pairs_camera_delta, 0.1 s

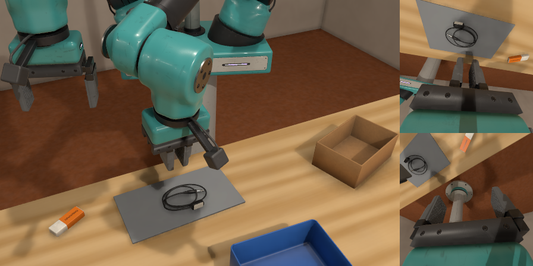R -226 -58 627, 0 80 59, -100 6 -8, 94. L -44 39 660, -8 69 72, -89 27 -36, 16. Camera 538, 0 -80 -59

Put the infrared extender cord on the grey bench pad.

done
